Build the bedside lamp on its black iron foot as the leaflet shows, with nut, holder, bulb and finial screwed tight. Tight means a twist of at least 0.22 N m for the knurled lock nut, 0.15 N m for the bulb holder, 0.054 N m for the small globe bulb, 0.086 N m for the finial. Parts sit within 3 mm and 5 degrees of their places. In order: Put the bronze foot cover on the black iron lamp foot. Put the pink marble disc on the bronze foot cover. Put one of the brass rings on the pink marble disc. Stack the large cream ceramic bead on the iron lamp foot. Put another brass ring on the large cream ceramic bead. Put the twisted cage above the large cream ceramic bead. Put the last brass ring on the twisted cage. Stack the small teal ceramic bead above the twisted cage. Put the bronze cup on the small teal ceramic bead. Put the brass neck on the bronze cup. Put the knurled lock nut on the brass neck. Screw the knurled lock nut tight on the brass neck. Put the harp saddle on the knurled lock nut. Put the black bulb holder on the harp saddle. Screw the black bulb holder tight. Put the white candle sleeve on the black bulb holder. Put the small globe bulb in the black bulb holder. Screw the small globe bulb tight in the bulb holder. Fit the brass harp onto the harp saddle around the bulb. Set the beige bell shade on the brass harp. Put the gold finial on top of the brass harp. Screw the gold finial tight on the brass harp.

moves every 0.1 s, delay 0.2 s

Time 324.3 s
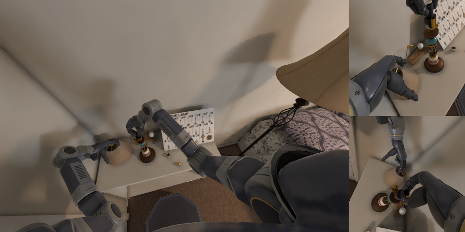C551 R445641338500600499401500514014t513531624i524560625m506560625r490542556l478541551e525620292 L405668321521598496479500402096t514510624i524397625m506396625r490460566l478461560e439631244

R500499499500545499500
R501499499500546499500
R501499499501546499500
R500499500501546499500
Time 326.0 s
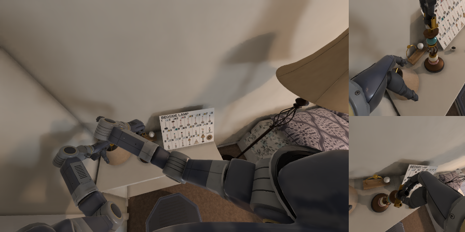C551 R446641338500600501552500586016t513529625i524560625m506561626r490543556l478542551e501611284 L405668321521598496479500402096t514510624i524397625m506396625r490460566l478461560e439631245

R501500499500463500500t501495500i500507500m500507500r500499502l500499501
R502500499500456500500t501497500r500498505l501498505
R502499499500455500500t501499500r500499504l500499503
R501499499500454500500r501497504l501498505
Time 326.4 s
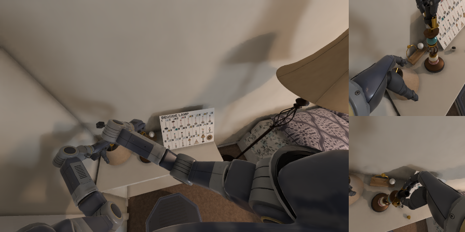C551 R446641338500600500516500599026t514525625i524566625m506566625r490543557l478541551e508616283 L406668321521598496479500402096t514510624i524397625m506396625r490460566l478461560e439631244

R501500499500454500500r501498504l501499504
R501500499500454501500
R501500499500455501500r500500502
R501499499500455500500r500500502l500500502
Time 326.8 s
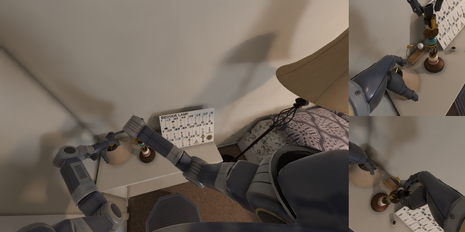C551 R445641338501600500457500590029t514525625i524569625m506569625r490540562l478539557e520622283 L405668321521598496479500402096t514510624i524397625m506396625r490460566l478461560e439631245

R501499499499454500500
R501500499499454500500
R501500499499454500500r499501501
R501499499499454500500
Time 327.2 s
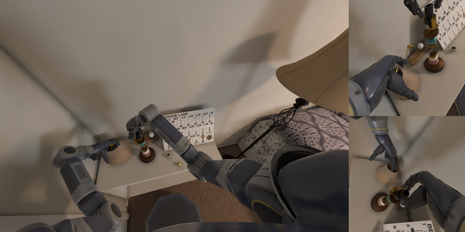C551 R445641338501600500406500534029t514525625i524569625m506569625r491539565l479539560e525622287 L405668321521598496479500402096t514510624i524397625m506396625r490460566l478461560e439631245

R502499499499454501500
R502499499499454501500
R502499499500455500500
R501499498500456500500
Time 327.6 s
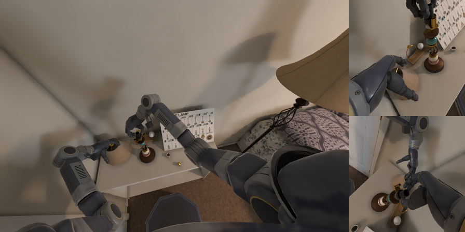C551 R445641338500600500406500465029t514525625i524569625m506569625r490540566l479539560e523614299 L405668321521598496479500402096t514510624i524397625m506396625r490460566l478461560e439631244

R501499498500458500500
R502498499500473500500
hold
R502499498500499500500
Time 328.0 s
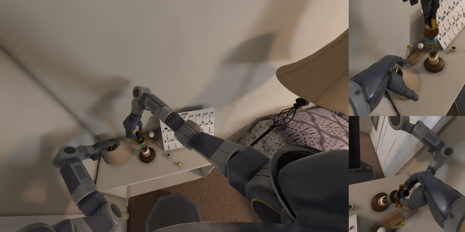C551 R445641338500600500445500416029t514525625i524569625m506569625r490540566l479539560e512597309 L405668321521598496479500402096t514510624i524397625m506396625r490460566l478461560e439631244

hold
hold
hold
Rt501506500i500495500m500495500
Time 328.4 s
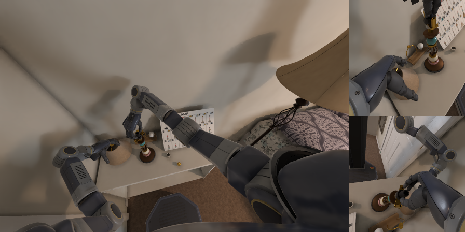C551 R445641338500600500448500415029t514525625i524569625m506569625r490540566l479539560e510594310 L405668321521598496479500402096t514510624i524397625m506396625r490460566l478461560e439631244

hold
Rt500506500i500495500m500495500
Rt500500499i500495500m500495500
Ri500495500m500495500
Rt500499500i500495500m500495500
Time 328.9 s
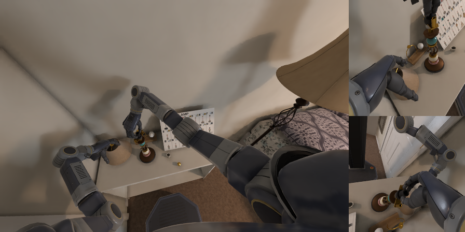C551 R445641338500600500448500415021t515529625i524564625m506565625r490540566l479539560e511594310 L405668321521598496479500402096t514510624i524397625m506396625r490460566l478461560e439631244

Ri500499500m500499500
Rt501505499i499498499m500498499r500500499l500500499
Rt501510498i499497499m500497498r500500497l501500497
Rt501513496i499495498m500495497
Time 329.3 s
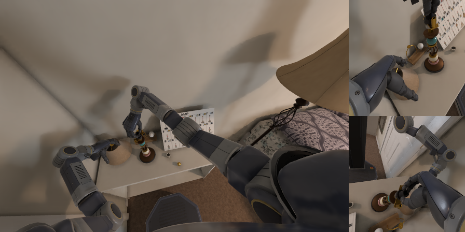C551 R445641338500600500448500415017t515528624i524560626m506560626r490540566l479539560e511594310 L405668321521598496479500402096t514510624i524397625m506396625r490460566l478461560e439631244

Rt501511497r500500497
Rt501511497i499493498m500494498r500500497l501500497
hold
Rr500500497
Rr500501497l500500498
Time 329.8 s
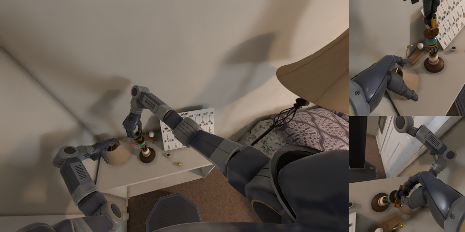C551 R445641338500600500448500415015t515530624i524560625m506560625r490540562l479539557e511594310 L405668321521598496479500402096t514510624i524397625m506396625r490460566l478461560e439631244

hold
Rr500501497l500501498
hold
R502500499500508500500
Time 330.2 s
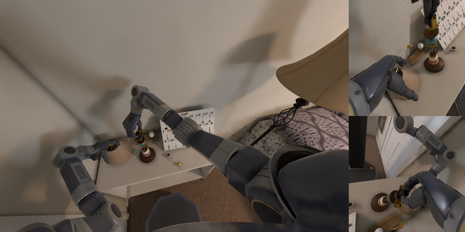C551 R445641338500600500448500415015t515530624i524560625m507559625r490541559l479539553e511594310 L405668321521598496479500402096t514510624i524397625m506396625r490460566l478461560e439631244

R502500499500525500500i499494498r500501499l500501499
R502500499500539500500
R501500499500544500500
R501500499500545500500r499501499l500501499
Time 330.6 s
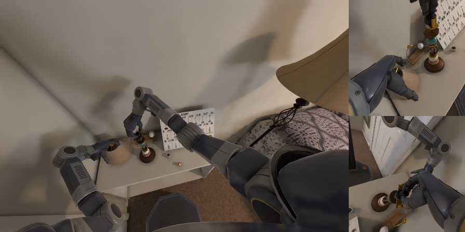C551 R445641338501600500428500431014t514530624i524560625m507559625r490541557l478541552e514600309 L405668321521598496479500402096t514510624i524397625m506396625r490460566l478461560e439631244

R501500499501546500500
R501500499501546500500
R501500499500545500500
R501500499500545500500
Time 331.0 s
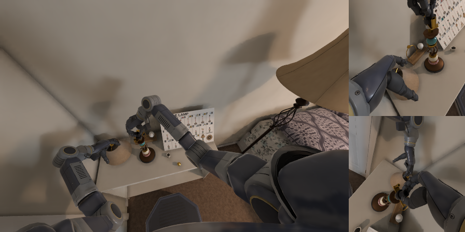C551 R445641338501600500401501484014t514530624i524559625m507559625r490542556l478542551e524615297 L405668321521598496479500402096t514510624i524397625m506396625r490460566l478461560e439631244

R501500499500546500500
R501500499500546500500
R501500499500545500500
R501500499501545499500
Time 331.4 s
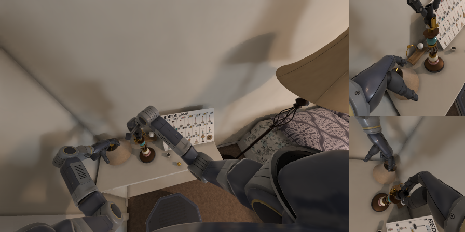C551 R445641338500600499419500558014t514530624i524559625m507559625r489542556l478542551e526623287 L405668321521598496479500402096t514510624i524397625m506396625r490460566l478461560e439631244

R501500499500546499500t503511497r500501500
R501500499500546499500
R501500499500546499500
R501500499500546499500
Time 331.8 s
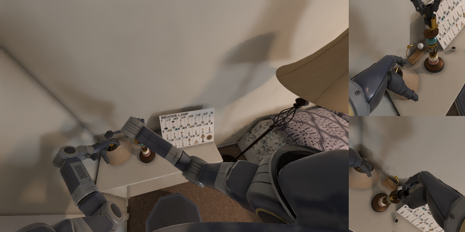C551 R445641338499600500475500597014t514530624i524559625m507559625r490543556l478542551e520622283 L405668321521598496479500402096t514510624i524397625m506396625r490460566l478461560e439631245

R501500499500546499500
R501499499500539499500
R501499499500521499500
hold
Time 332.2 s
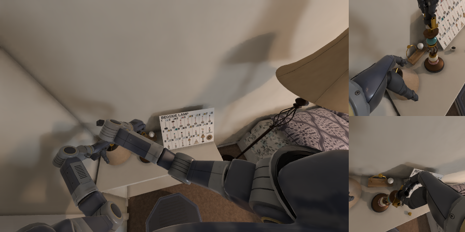C551 R446641339499600500541500591014t514530624i524559625m507559625r490543556l478542551e506614284 L405668321521598496479500402096t514510624i524397625m506396625r490460566l478461560e439631245

R501499499t504512497m499495498
hold
Rt502507498i499497499m500497499
Rt500501500i500499500m501500500
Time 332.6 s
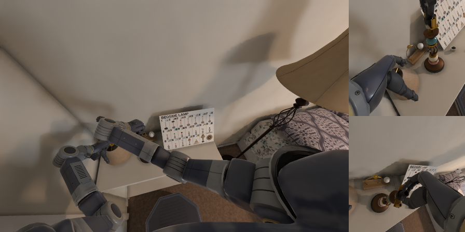C551 R446641338500600501551499586014t514530624i524559625m506559625r490543556l478542551e501611284 L405668321521598496479500402096t514510624i524397625m506396625r490460566l478461560e439631245

Rt499499500i500501500m501501500
Rt500497500i500502500m500503500
R501500499500493500500t500497500i500504500m500504500
R501500499499476500500t500494500i500508500m500508500r500499501l500499501
R501500499499462500500t501497500m500507500r500500503l500500503
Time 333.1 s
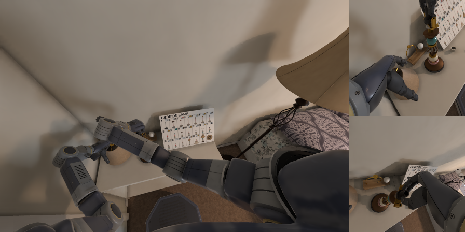C551 R445641338500600500550500587019t514527624i524561625m507562626r490543556l478542551e501610284 L405668321521598496479500402096t514510624i524397625m506396625r490460566l478461560e439631245

R502499499500457501500t501499500r500499504l500499503
R502499499500457501500r501497505l501498506
R501500499500457500500r500498506l501498503
R501500499500457500500r500500504l500500503
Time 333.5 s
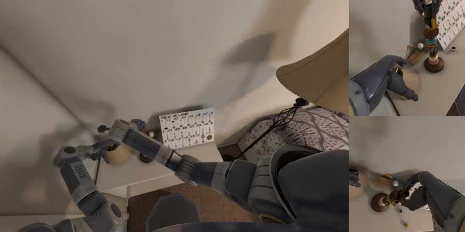C551 R445641338500600499496501600030t515524624i524568625m507569626r490542559l478541554e512618283 L405668321521598496479500402096t514510624i524397625m506396625r490460566l478461560e439631245

R501500499500456500500r500501503l500500502
R501499499500456501500r500500502
R501499499500457501500
R502500499500457500500l501500501
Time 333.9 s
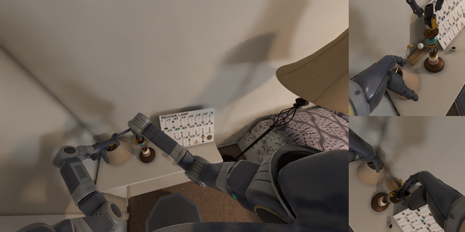C551 R445641338501600500442501581030t515524624i524569625m507569626r490541564l478540557e523623283 L405668321521598496479500402096t514510624i524397625m506396625r490460566l478461560e439631245

R501500499500456500500r500500501
R501499499499456500500
R502500499499456500500l500499501
R502500499499456500500
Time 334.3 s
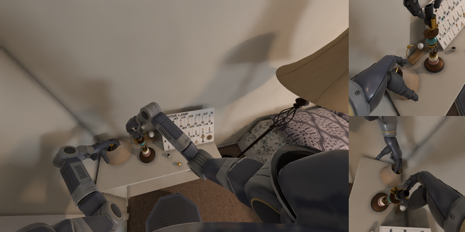C551 R445641338501600501402500520030t515524624i524569625m507569626r490540566l479540559e526621290 L405668321521598496479500402096t514510624i524397625m506396625r490460566l478461560e439631245

R501499499499457500500
R501498499500464501500
R501498499500480501500
hold
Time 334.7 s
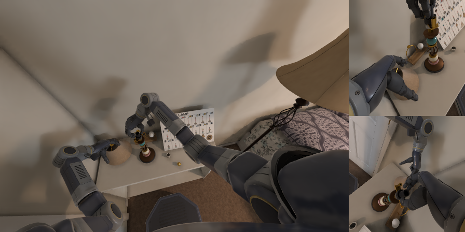C551 R445641338500600500410500457030t515524624i524569625m507569626r490540566l478539560e522612301 L405668321521598496479500402096t514510624i524397625m506396625r490460566l478461560e439631244

hold
hold
R502500499
Rt500505500i500495500m500494500
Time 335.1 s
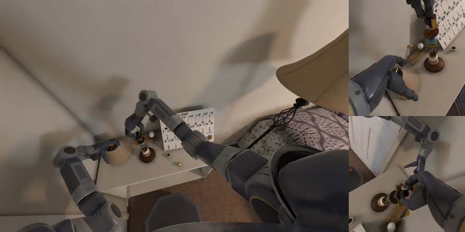C551 R445641338500600500415500447030t515524624i524569625m507569626r490540566l478539560e520608304 L405668321521598496479500402096t514510624i524397625m506396625r490460566l478461560e439631244

hold
Ri500495500m500494500
Rt500504500i500494500m500494499
Rt500499500i500495500m500494500
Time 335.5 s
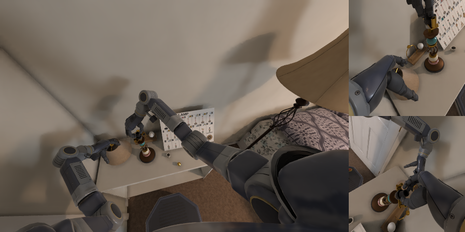C551 R445641338500600500415500447022t515528624i524565626m507565626r490540566l478539560e520608304 L405668321521598496479500402096t514510624i524397625m506396625r490460566l478461560e439631244

Ri500494500m500494500
Rt500502499i499498499m500499499
Rt501508498i499498499m499499498r500500499l501501499
Rt501513497i499497498m499497497r500500497l501500497
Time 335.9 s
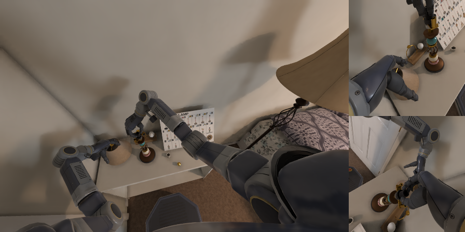C551 R445641338500600500415500448017t515527624i524560626m507559626r490540566l478539560e520608304 L405668321521598496479500402096t514510624i524397625m506396625r490460566l478461560e439631244

Rt501513497i499495498m499496498
Rt501508499i499496499m500497499r500500497l501500497
Rr500500497l501500497
Rr500500497
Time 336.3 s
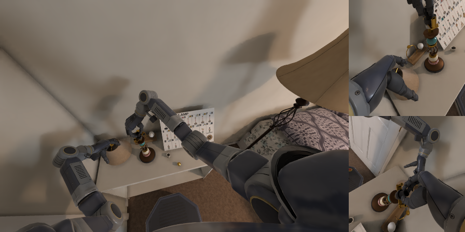C551 R445641338500600500415500448015t515530624i524560625m506560625r490540564l479539558e520608304 L405668321521598496479500402096t514510624i524397625m506396625r490460566l478461560e439631244

Rr500500497l500500498
Rr500500497l500500498
hold
hold
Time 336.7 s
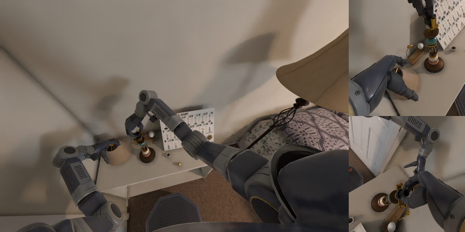C551 R445641338500600500415500448015t514530624i524560626m506560625r490540561l479539555e520608304 L405668321521598496479500402096t514510624i524397625m506396625r490460566l478461560e439631244

Rr500501498l500501499
R501499499500507500500
R501500499500524500500
R501500499500538500500t501508498r499501499l500501499
R501499499500544500500t501509498
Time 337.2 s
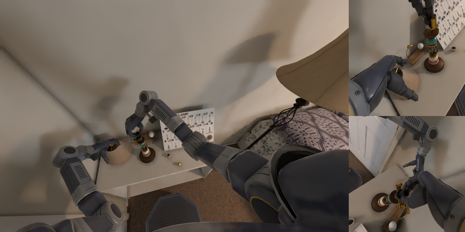C551 R445641338500600500410500456015t514530624i524560626m506560625r491541557l479540552e520609303 L405668321521598496479500402096t514510624i524397625m506396625r490460566l478461560e439631244

R501500499500544500500t501510497i499495498m500496498r499501499l500501499
R501500499501544500500t502511497i499494498m500495498r500501499l500501499
R500500499501544500500
R501500500500544500500r500501499
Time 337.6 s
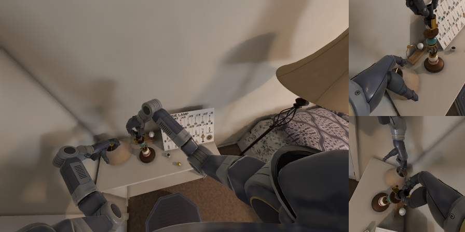C551 R445641338500600499402500519015t514530624i524560625m506560625r490542557l478541551e526619293 L405668321521598496479500402096t514510624i524397625m506396625r490460566l478461560e439631244

R501499500500544500500
R501500499500544500500
R501500499500545500500
R501499500500545499500
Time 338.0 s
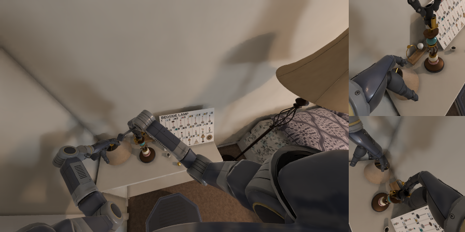C551 R445641338500600499435500576015t514530624i524560625m506560625r490543556l478542551e525623285 L405668321521598496479500402096t514510624i524397625m506396625r490460566l478461560e439631245

R501499500501544499500
R501499499501544499500
R501499499500538500500
R501499499500520500500
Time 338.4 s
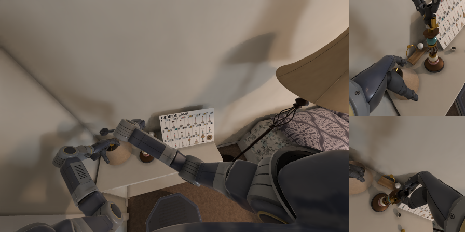C551 R445641338500600500497500600015t514530624i524560625m506560625r490543556l478542551e516620283 L405668321521598496479500402096t514510624i524397625m506396625r490460566l478461560e439631245

R502499499500506499500
Rt504511497
Rt504508498i499497499m500496499
Rt502505499i500498499m500498499
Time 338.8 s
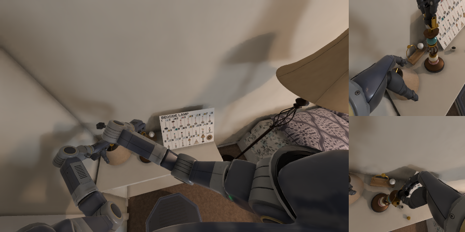C551 R446641338500600500523500597015t513530624i524560625m506560625r490543556l478542551e509616283 L405668321521598496479500402096t514510624i524397625m506396625r490460566l478461560e439631245

R501499500t499501500i500499500m500499500
Rt499499500i500501500m500501500
Rt499498500i500502500m500503500
R501500499500492501500t500497500i500504500m500504500
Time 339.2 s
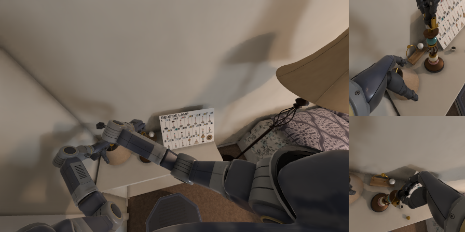C551 R445641338501600500523500597016t514529625i524560626m507561625r490543556l478542551e508616284 L405668321521598496479500402096t514510624i524397625m506396625r490460566l478461560e439631245

R501500499499474501500t500495500i500507500m500507500r500499501l500499501
R502500499499460500500t501496500r500497503
R502499499500454500500t501499500r500498506l501498505
R501499499500453501500i500502500l501499504
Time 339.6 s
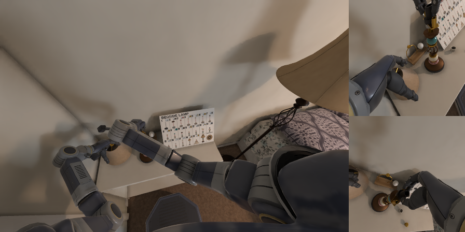C551 R446641338500600499497501600026t513525625i524566625m507566625r490542556l478541551e513618283 L406668321521598496479500402096t514510624i524397625m506396625r490460566l478461560e439631245

R501500499500454501500t501501500r500500503l500500504
R501500498500454500500r500500502l500499504
R500500498500453500500r500500502l501499504
R500499499500453501500r500500502
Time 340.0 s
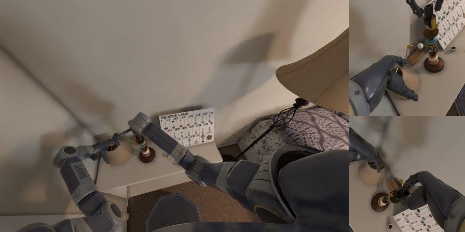C551 R445641338501600500433501574029t514525625i524569625m507568625r490540562l478540556e523623284 L405668321521598496479500402096t514510624i524397625m506396625r490460566l478461560e439631245

R501499499499453501500r500500502
R502499499499453501500r500500502
R502499499499453501500r500500502
R501499499499454500500
